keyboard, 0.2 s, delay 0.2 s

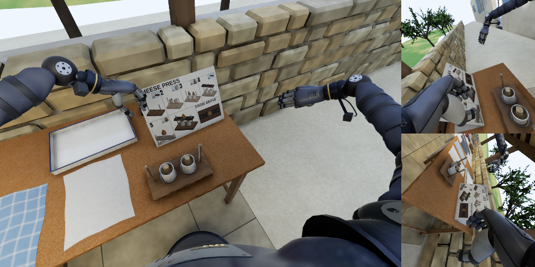R 387 520 529, -16 86 49, -99 -12 -12, 62, tips 15 8 124, 21 85 125, 4 85 125, -13 85 122, -27 88 109. L -223 424 413, 22 97 -11, -78 11 -62, 28, tips 15 -25 124, 21 -68 125, 4 -68 125, -12 -69 122, -27 -71 109. Base. Camera 755, 0 81 59, 100 0 0

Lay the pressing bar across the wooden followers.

R> x1 B 53 0 -0.9
